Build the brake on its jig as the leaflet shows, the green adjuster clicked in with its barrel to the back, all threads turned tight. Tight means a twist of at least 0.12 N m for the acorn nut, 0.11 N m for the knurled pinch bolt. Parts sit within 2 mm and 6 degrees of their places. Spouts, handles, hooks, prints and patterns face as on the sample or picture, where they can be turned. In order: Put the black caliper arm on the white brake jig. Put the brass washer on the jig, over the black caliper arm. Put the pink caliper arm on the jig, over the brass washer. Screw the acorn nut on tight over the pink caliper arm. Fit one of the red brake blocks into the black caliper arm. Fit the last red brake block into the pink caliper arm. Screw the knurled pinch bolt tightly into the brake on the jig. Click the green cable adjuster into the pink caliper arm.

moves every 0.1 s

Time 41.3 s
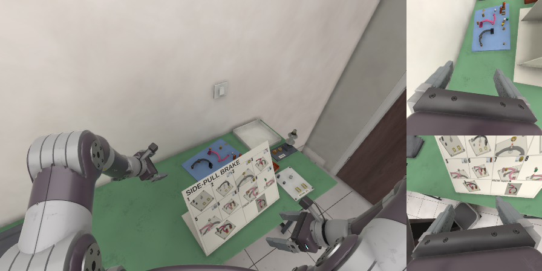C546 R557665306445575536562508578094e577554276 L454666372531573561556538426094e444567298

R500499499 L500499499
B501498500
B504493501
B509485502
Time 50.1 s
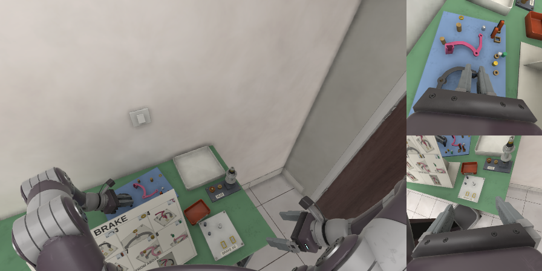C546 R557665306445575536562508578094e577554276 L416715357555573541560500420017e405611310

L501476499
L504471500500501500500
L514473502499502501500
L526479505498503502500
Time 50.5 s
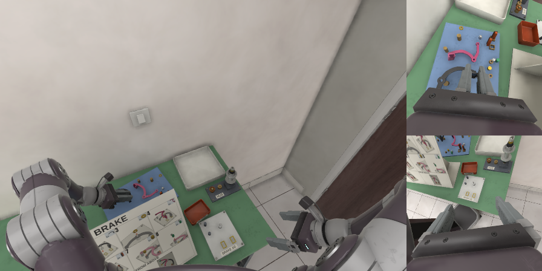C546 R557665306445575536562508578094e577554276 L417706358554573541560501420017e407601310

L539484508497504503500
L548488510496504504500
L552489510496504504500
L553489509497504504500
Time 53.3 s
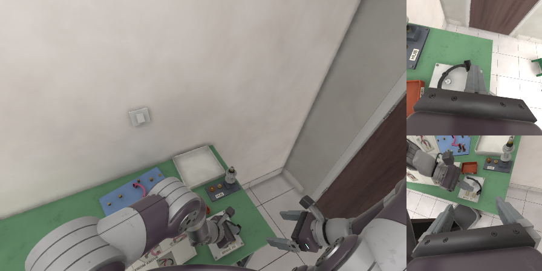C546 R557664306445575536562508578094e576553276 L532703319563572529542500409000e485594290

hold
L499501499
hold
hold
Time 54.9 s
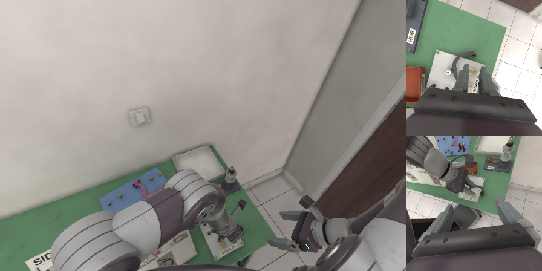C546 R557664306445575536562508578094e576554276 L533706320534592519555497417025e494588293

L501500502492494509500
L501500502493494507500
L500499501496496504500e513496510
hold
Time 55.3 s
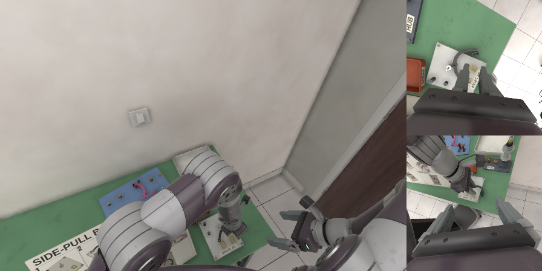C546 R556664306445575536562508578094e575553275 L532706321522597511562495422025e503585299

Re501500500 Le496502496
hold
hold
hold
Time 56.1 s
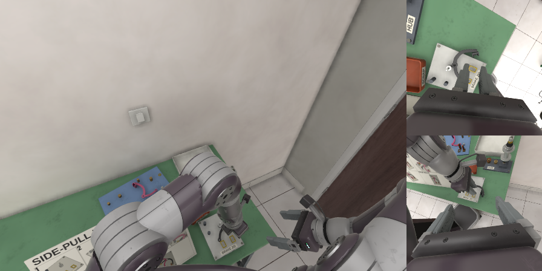C546 R556663306445575536562508578094e576553276 L533705321522597512562495422025e502584299

Re501500500 L504499503496493502500e508500506
L505500505495490503500
L505500506497486501500
L507500508500484497500
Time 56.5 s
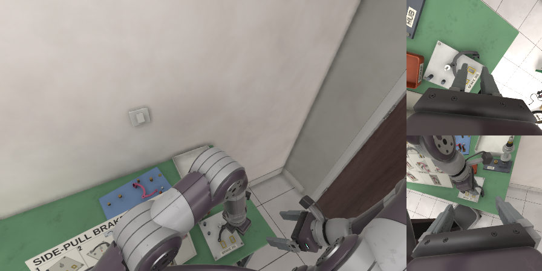C546 R556664306445575536562508578094e575553276 L535707323518598509573493431032e506585302

L509498509504485493500
L508497508506487492500
L505499505506490494500
L502502503505493496500
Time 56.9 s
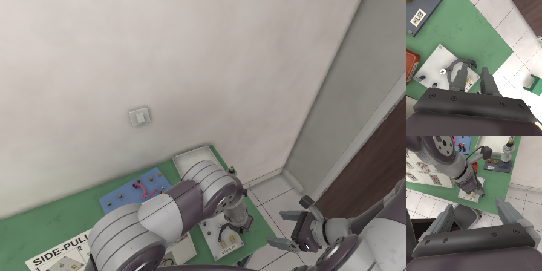C546 R556664306445575536562508578094e576553276 L539706326524595519583490445032e501589296

L501505501
L501507500
L500507499
L499505499
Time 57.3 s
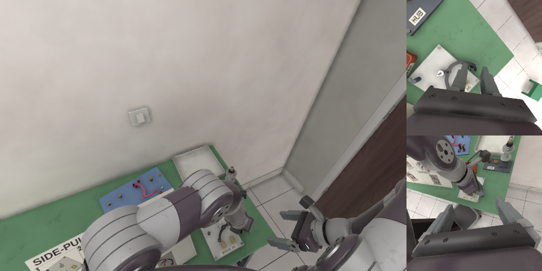C546 R556664306445575536562508578094e576553276 L539709327525594523585490448032e500593294

L499502499
hold
hold
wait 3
L497500499
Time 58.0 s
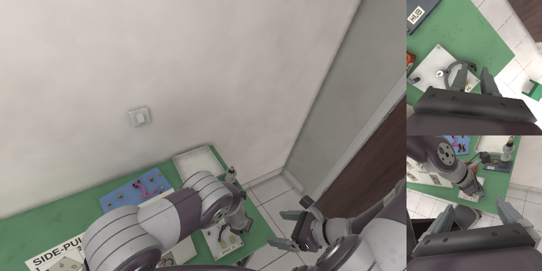C546 R556664306445575536562508578094e576553276 L540710327525594523585490448032e500594294

hold
hold
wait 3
L499499500
hold
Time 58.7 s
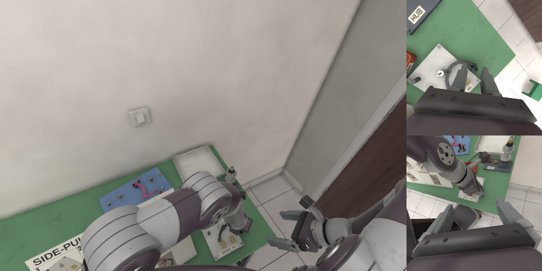C546 R556664306445575536562508578094e576553276 L539710327525594523585490448032e500594294

hold
hold
L500503499501499500500
L501507499503499500500
L501512499503499500500
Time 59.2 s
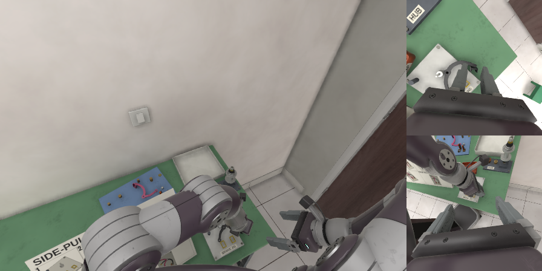C546 R556664306445575536562508578094e576553276 L540712327525593525585491449032e500596293

L501515499503500500500
L500514499502500500500
L500509499
L500504499
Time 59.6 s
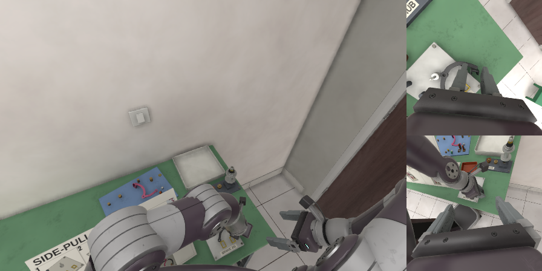C546 R556664306445575536562508578094e576553276 L540718327525593527586492449032e500602292

hold
L499499499
hold
L499499499501500500468
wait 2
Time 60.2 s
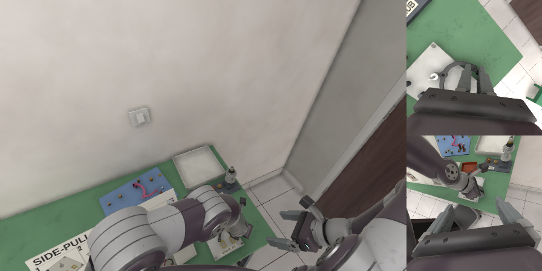C546 R556664306445575536562508578094e576553276 L540718327525593528586493449018e500603291

L499498500
hold
hold
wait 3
L499493499
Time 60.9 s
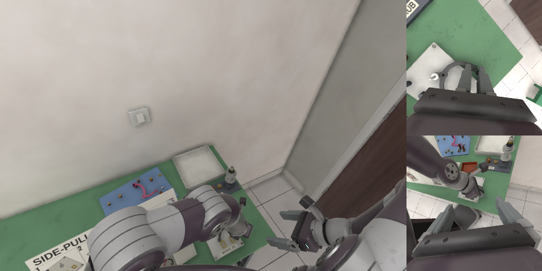C546 R556664306445575536562508578094e576553276 L540718327525593528586493449017e500603291

L499486499
L499476499
L499470499500501500500
L498475498499503501500
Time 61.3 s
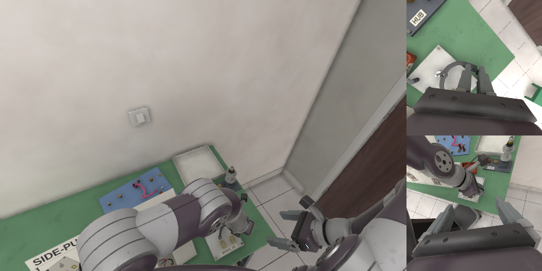C546 R556664306445575536562508578094e576553276 L540708327525593528585492448017e499594291

L496485497498505502500
L494491495497508504500
L492494493496512505500
L490494491496515505500
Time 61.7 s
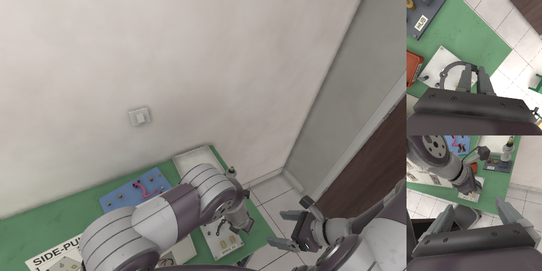C546 R556664306445575536562508578094e576553276 L538704325523595521579494439017e501586294

L489492490497517505500
L489491490499518504500
L489492491501518502500
L490492491503517499500
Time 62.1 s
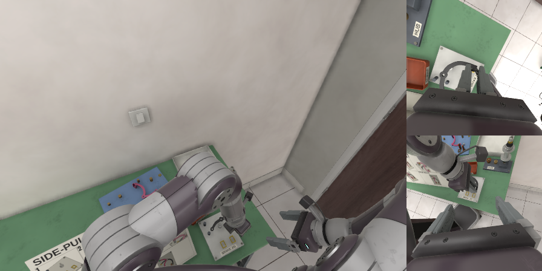C546 R556664306445575536562508578094e576553276 L534700321522596514560497420017e499581295

L491492492504516497500
L493495494504512496500
L495499496503508496500
L497509497502505497500
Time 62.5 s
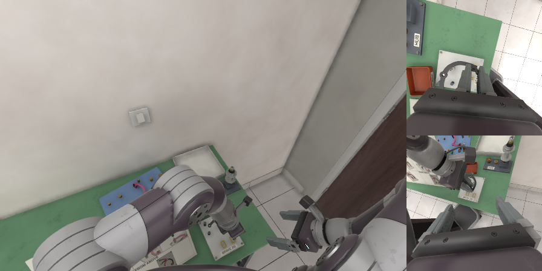C546 R557664306445575536562508578094e576553276 L531698319530594514544500410017e489583289

L498518499
L499518500
L499512500
L499507499
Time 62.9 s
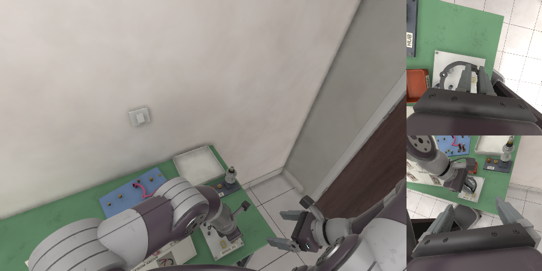C546 R557664306445575536562508578094e576553276 L531706318531594514542500409017e488591288

L498504499
L499502499
hold
hold
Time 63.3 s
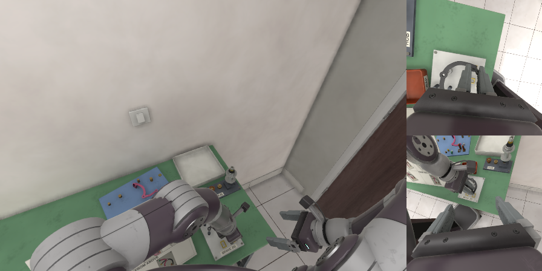C546 R557664306445575536562508578094e576553276 L531707318531594514543500409017e488592288

L499499500
hold
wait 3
L499502499
L499505499500501500500
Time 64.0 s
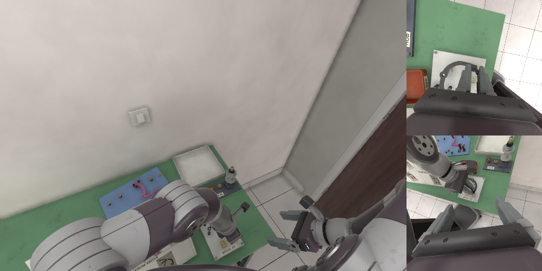C546 R557664306445575536562508578094e576553276 L531707319531594514543500409017e488593288

L499506499
L499506499
L499504499500500499500
hold
